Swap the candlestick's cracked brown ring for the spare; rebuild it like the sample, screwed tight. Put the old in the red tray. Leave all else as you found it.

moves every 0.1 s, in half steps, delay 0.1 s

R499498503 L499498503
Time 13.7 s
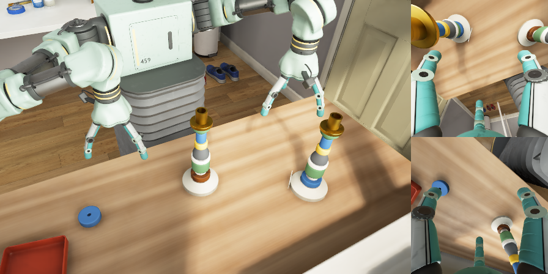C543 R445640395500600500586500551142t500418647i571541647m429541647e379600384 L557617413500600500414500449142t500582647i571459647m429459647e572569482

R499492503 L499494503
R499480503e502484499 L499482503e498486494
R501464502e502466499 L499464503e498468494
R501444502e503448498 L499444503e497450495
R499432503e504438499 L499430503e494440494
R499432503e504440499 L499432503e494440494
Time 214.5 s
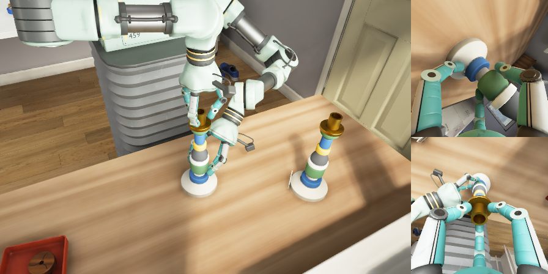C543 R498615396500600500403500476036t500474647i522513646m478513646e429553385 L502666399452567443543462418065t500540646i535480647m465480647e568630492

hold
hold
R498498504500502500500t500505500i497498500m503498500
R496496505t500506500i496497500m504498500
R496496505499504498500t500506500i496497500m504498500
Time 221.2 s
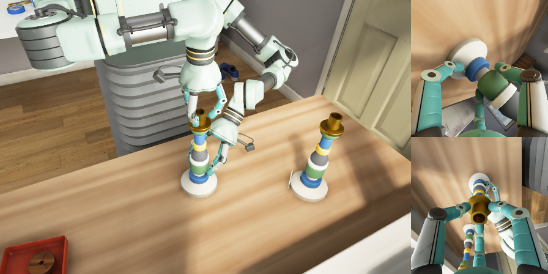C543 R498615396500600500535500594030t500478647i520512647m480512647e429563382 L502666399452567443543462418065t500540646i535480647m465480647e568630492

R498498501500506500500t500500499i499500500m502499500
Rt500511495i489494495m510494495
R498498501500506500500t500519491i480488488m519489489
Rt500519491i480488488m519489488
R498498501500504500500
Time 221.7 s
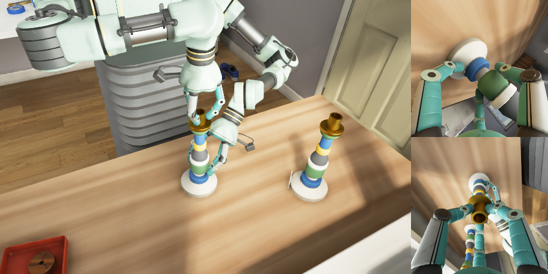C543 R498616396500600500537500593025t500480647i517510646m483510646e429563382 L502666399452567444543462418065t500540646i535480647m465480647e568630492

R498498501500504500500m519489489
R498498501500504500500i481488488
R498498501500508500500
R498498501500526500500
R498498501500546500500
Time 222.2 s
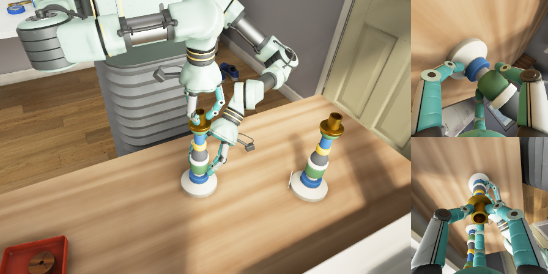C543 R498616396500600500540500591024t500480647i517510646m483510646e430563382 L502666399452567444543462418065t500540646i535480647m465480647e568630492

R498498501500562500500
R498498501500568500500t500519491i478488487m519486488
R498498501500572500500t500521490i474488485m520483486
R498498501500574500500t500523488i471489483m520481484
R498498501500574500500m519480485
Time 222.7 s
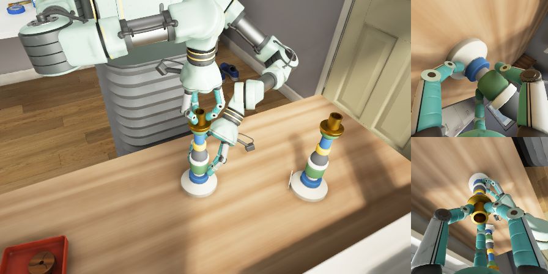C543 R498616396500600500570500571023t500481647i520506646m487513646e430565382 L502666399451567444543462418065t500540646i535480647m465480647e568630492

R499498503500574500500i470491483
R499498503500574500500m518479485
R499498503502574499500
R499498503500576500500i469492483m518478485
R499496503500576500500 Li526485500
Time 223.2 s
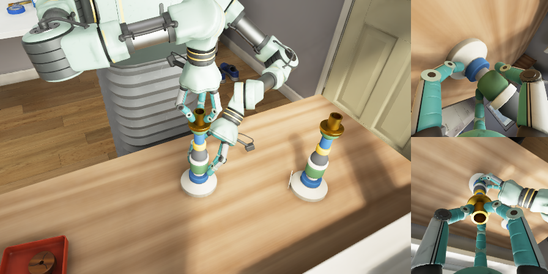C543 R498616396499600500595500530023t500481646i520506646m487513645e431568382 L502666399452567444543462418065t500540646i535480647m465480647e568630492

R500498500500576500500i469493483m517477485
R501498502499572498500
R500498500499554498500t501522489i468494483m516476485
Lm501501500
Rt501522488i468496482m516475484
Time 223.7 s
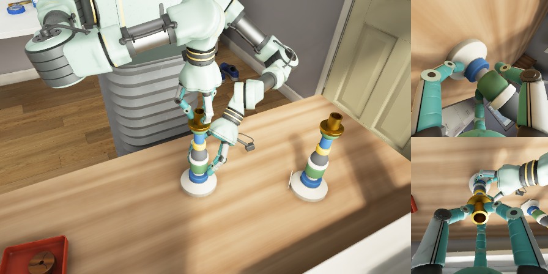C543 R498616396500600500599501484023t500481647i519506646m487513645e431571382 L502666400452567444543462418066t500540646i535480647m464479647e568630492

hold
Lm501502500
Rt501522488i467497482m516474484
Rt501517492i475494487m515482488 L498514504t500505500i530483498m498500499
Rt500506498i491499497m505493497 L504508509t500513500i538477495m489495500
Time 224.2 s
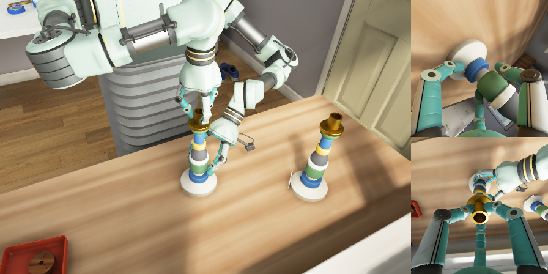C543 R498616396500600500598501478023t500481647i519507646m486512645e431571382 L502666400452567444543462418066t500540646i536480647m464479647e568630492

R502498499499500498500t500499500i501500500m500501500 L514500522i540476494m487494500
Rt500498500i501501500m498501500e503506501 L534490544i540477493m492495500
R500498500500498500500t500498500i501503500m497501500 L553482568i535480492m498498500
Rt500497499i502503499m496502500 L570462583i503498498
R499494503t500489499i508509500m488505501 L579454597502500499500i494503501
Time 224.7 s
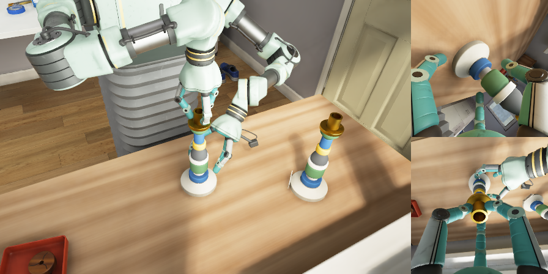C543 R498616396500600500598500478030t500476647i523508647m484513646e431572382 L507664406452567444543463418108t500553646i569460643m453473647e573627501

R498474504500494500500t500478499i516514500m481508501 L578438592507500493500i483510504
R489452502500488500500t500475499i520515500m476511500 L568428584516500484500i482510503
R460440498499476498500t500481500i516511500m480509500 L554416567525500476500i486508502
R424442491499466498500t500491500 L541410554532500472500
R389460488502460499500i504503500 L534408544537500468500
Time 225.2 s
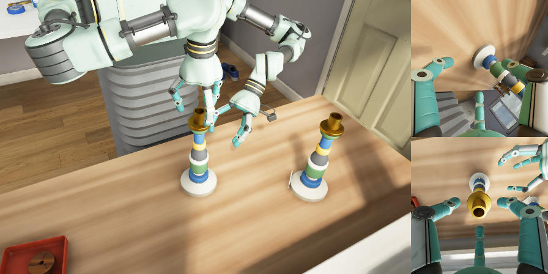C543 R498610396500600500599500484081t500450646i542523647m460524647e430568382 L521654421456573448542466416093t500553647i550471647m454473647e581614512

R366478486502458499500 L532406541538500467500i498501500e522402442
R357494487500458500500 L531406542538502467500e517396438
R354504489500458500500 L532404541538500467500e511398437
R354512489500458500500 L533402543538500467500
R354520489501458502500 L534398544538500467500
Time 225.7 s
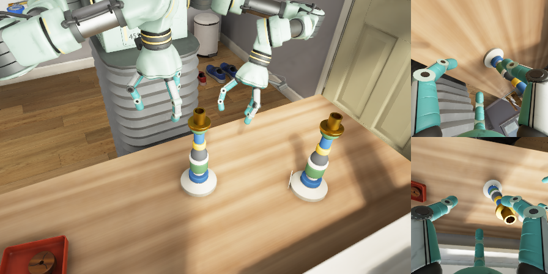C543 R474606393501600500599499511090t500447646i546526647m455526647e407564377 L528637430473591468536479409091t500553646i546473647m454473647e586596503

R355526488501458502500 L534396544538500467500
R360528488501460502500 L533398543537500468500
R378524490501464502500 L528410539532500472500
R402520493500472500500 L524426532526500478500
R437512496498482501500 L514452522519500485500
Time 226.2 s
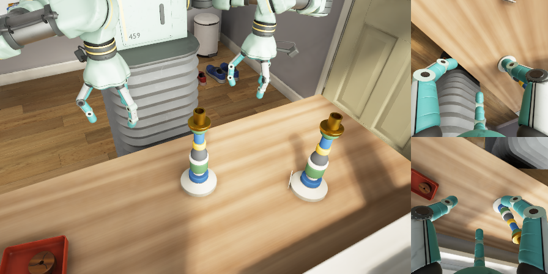C543 R447611390501600501593499538090t500447646i546526647m455526647e379567380 L535618439493599492533494406091t500553646i546473647m454473647e585576494

R467506501498490501500
hold
L502496503
hold
hold
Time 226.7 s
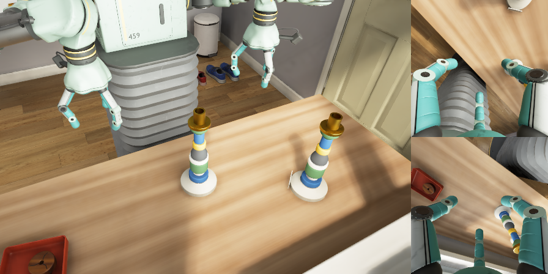C543 R439613389500600500589500545090t500447646i546526647m454526647e370568382 L538613441500600500533500406091t500553646i546473647m454473647e584569492

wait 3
L501498502
hold
hold
L499498503
R499496503
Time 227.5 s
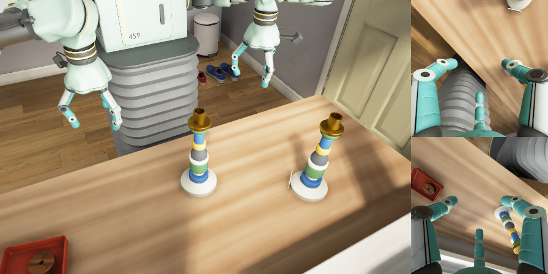C543 R439613389500600500589500545090t500447646i546526647m454526647e370568382 L538613441500600500533500405091t500553646i546473647m454473647e584569492

hold
hold
R499498503
hold
hold
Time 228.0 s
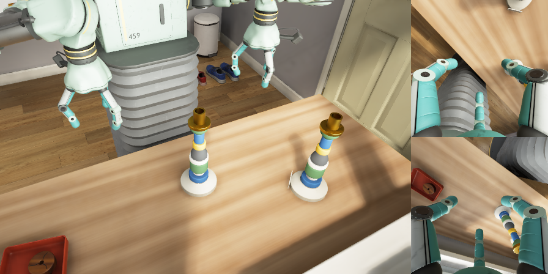C543 R439613389500600500589500545090t500447646i546526647m454526647e371568382 L538613441500600500533500405091t500553646i546473647m454473647e584569492

done
